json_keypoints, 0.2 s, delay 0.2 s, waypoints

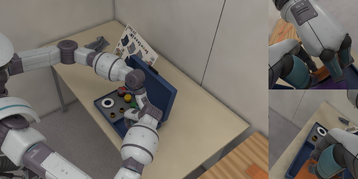R 598 -340 118, 2 0 -100, 4 100 1, 0, tips 22 48 152, 30 68 154, 6 69 154. L 675 -344 117, -3 -1 -100, 4 100 -1, 0, tips 23 -48 152, 30 -68 154, 6 -66 153. Base. Camera 63 -968 1263, 46 53 -72, 77 -64 2
{"right": {"points": [595.2, -340.3, 238.3, 597.6, -349.7, 118.3, 598.5, -329.7, 118.4], "thumb": [21.9, 48.3, 152.1], "index": [30.3, 68.1, 154.1], "middle": [5.7, 68.7, 154.2]}, "left": {"points": [679.2, -342.8, 237.3, 675.6, -333.7, 117.2, 674.7, -353.7, 117.4], "thumb": [22.9, -47.9, 152.0], "index": [30.1, -67.7, 154.0], "middle": [5.9, -65.7, 152.8]}, "base": [0.0, 0.0, 0.000]}

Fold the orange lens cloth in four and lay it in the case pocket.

{"right": {"points": [594.7, -321.0, 229.3, 597.6, -331.8, 109.4, 598.4, -311.8, 109.3], "thumb": [23.5, 65.7, 145.9], "index": [29.1, 56.2, 149.5], "middle": [6.7, 62.0, 151.1]}, "left": {"points": [679.2, -326.6, 229.1, 675.1, -316.5, 109.1, 674.5, -336.5, 109.1], "thumb": [23.7, -64.8, 145.8], "index": [29.3, -54.6, 148.8], "middle": [6.1, -61.9, 151.0]}, "base": [0.0, 0.6, 0.000]}
